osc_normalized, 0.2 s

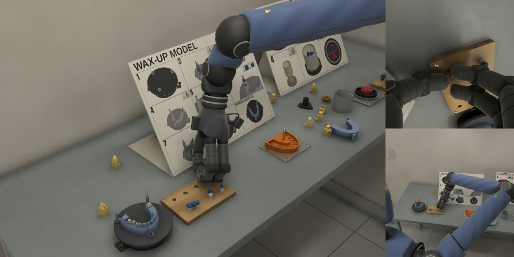R 640 -21 20, -23 28 -93, -96 7 26, 1, tips 0 -13 159, 15 11 160, -15 12 160. Base. Camera -38 364 658, 75 -39 -54, -47 -88 -1

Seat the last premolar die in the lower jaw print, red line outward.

[0.000, 0.000, 0.000, 0.000, 0.000, 0.000, 1.00, 0.000, -0.007, -0.002, 0.000, 0.000, 0.000, 0.000, 0.000, 0.000, 0.000, 0.000, 0.000]
